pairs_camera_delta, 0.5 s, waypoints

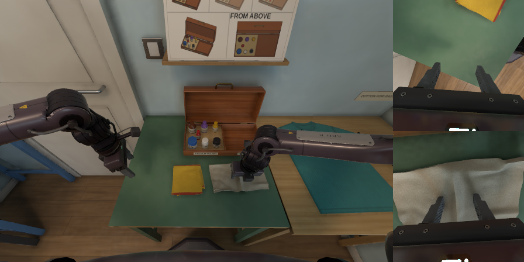R 193 199 650, 0 55 83, 100 -1 1, 55. L -243 126 541, 13 62 77, 34 70 -63, 68. Base. Head 0 48. Camera 1432, 0 -67 -74

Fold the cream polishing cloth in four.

R: position x=+1 y=+0 z=+5 rotation rx=-0.4 ry=+0.0 rz=-0.1 grip=-19 | L: position x=+0 y=+0 z=+1 rotation rx=+0.2 ry=-0.2 rz=+0.3 | base forward=+0 left=+0 turn_left=+0.0
